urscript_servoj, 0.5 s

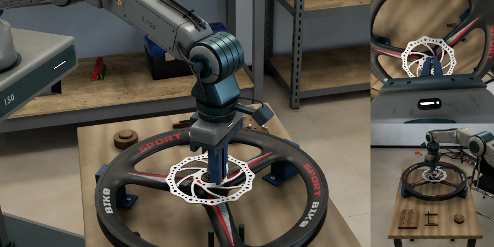R joints 14 67 -3 41 3 72 -12, 742 -189 117, -1 0 -100, -7 -100 0, 7. Torso joints 554. Camera 1099 -1018 745, -39 77 -50, 90 42 -5
servoj([0.2513, 1.1756, -0.0562, 0.7207, 0.0532, 1.2517, -0.2176])
rq_move(239)
set_torso([0.554])

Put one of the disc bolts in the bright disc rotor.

servoj([0.2512, 1.1826, -0.0558, 0.7243, 0.0534, 1.2414, -0.2177])
rq_move(255)
